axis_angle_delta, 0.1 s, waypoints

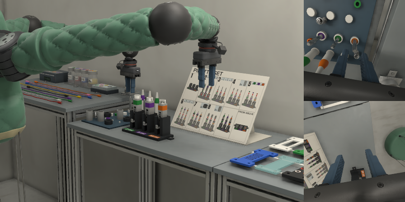R 726 -465 274, 0 0 -100, -100 -7 0, 46. L 928 253 123, 0 0 -100, 0 100 0, 26. Camera -619 -1731 591, 64 74 -20, 76 -65 0

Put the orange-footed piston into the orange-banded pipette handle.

right position: -0.1 0.0 0.0; rotation: -0.98 -0.17 0.01 0.5
left position: 0.0 0.0 -2.0; rotation: 0.05 0.84 -0.54 0.1
